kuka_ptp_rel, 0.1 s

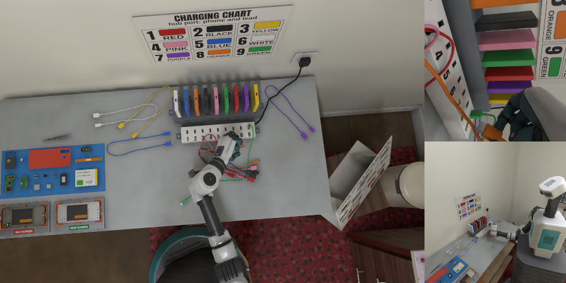R joints 15 6 74 -57 -60 24, 505 -429 915, -11 -75 -66, 93 -31 20, 3, tips 18 34 106, 18 59 108, 7 45 62, -10 43 56, -22 41 51. Torso joints 430. Base. Camera 368 -270 2091, 16 -6 -99, -41 -91 -1

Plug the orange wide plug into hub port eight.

PTP_REL {A1 3.19, A2 0.72, A3 -5.98, A4 -1.52, A5 0.73, A6 0.07}
GRIP(0.0)
SET_thumb({thumb_x 0.0, thumb_y 1.0, thumb_z -0.5})
